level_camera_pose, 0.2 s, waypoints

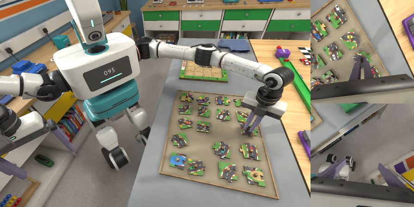R -367 433 209, 0 100 0, -81 0 -59, 128. L 360 579 393, 0 100 0, 80 0 -60, 10. Base. Camera 628, -6 71 70, 100 8 0
R408608302500600500419500441128 L590645348500600500580500440010 B500500500

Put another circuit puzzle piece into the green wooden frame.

L585640378500600500527500404000 B499500500
